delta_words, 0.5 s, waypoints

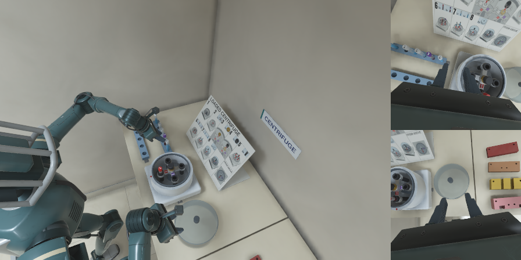R -40 800 275, 43 87 26, 52 0 -86, 43. L -137 820 687, 48 84 24, 46 -1 -89, 36. Base. Camera 1050, 2 75 67, 100 -3 0

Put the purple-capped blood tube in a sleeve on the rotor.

R right 0 L left 3 down 51 away 92 cw 1 tipleft 1 B500500500
